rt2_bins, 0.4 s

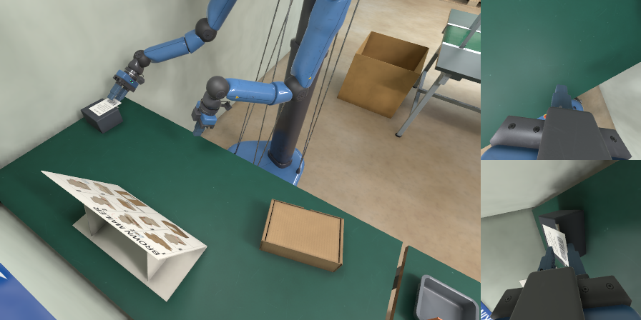R 721 -310 87, 81 30 -50, -47 -17 -86, 27. L 510 103 125, 32 -19 -93, -19 -97 13, 0. Base. Camera 786 772 841, -37 -51 -78, -84 54 5

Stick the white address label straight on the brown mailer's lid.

0 128 128 128 128 128 128 255 128 128 128 128 128 128 255 128 128 128
